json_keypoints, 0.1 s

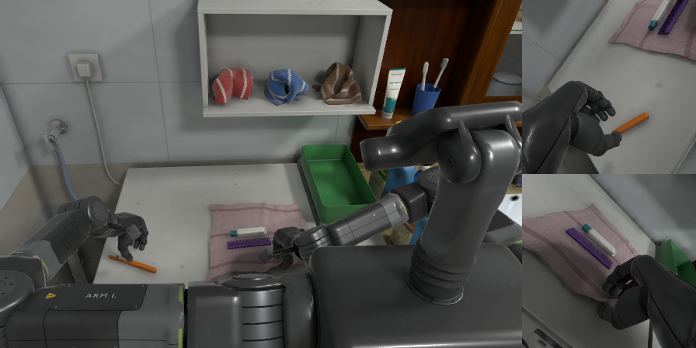R 391 130 22, 15 3 -99, 96 24 15, 21, tips 15 29 124, 21 65 125, 4 65 126, -13 65 121, -27 66 109. L 395 499 62, 0 0 -100, -92 39 0, 26, tips 15 -26 124, 21 -67 126, 4 -67 125, -13 -67 121, -27 -70 109. Base. Camera -301 249 786, 81 -7 -58, -6 -100 3
{"right": {"points": [373.4, 126.0, 140.9, 371.5, 124.8, 19.2, 410.7, 134.6, 25.3], "thumb": [15.3, 28.8, 124.3], "index": [20.9, 64.7, 125.4], "middle": [4.0, 64.5, 125.7], "ring": [-12.6, 64.9, 121.4], "little": [-27.3, 66.5, 108.9]}, "left": {"points": [395.2, 498.1, 182.4, 373.8, 507.5, 62.5, 415.7, 489.6, 62.3], "thumb": [14.9, -26.4, 124.4], "index": [20.9, -67.2, 125.6], "middle": [3.8, -67.0, 125.0], "ring": [-12.8, -67.3, 121.3], "little": [-27.4, -69.7, 108.8]}, "base": [0.0, 0.0, 0.000]}

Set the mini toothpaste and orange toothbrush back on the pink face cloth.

{"right": {"points": [372.3, 123.8, 142.1, 369.4, 123.5, 20.4, 408.1, 133.1, 26.2], "thumb": [15.3, 28.9, 124.4], "index": [20.9, 64.5, 125.5], "middle": [4.1, 64.3, 125.8], "ring": [-12.6, 64.5, 121.3], "little": [-27.5, 66.2, 109.2]}, "left": {"points": [395.3, 498.2, 182.3, 373.9, 507.7, 62.4, 415.8, 489.7, 62.2], "thumb": [15.0, -26.3, 124.4], "index": [20.9, -66.9, 125.5], "middle": [3.8, -67.8, 125.8], "ring": [-12.8, -67.4, 121.2], "little": [-27.4, -69.8, 108.8]}, "base": [0.1, 0.0, 0.000]}
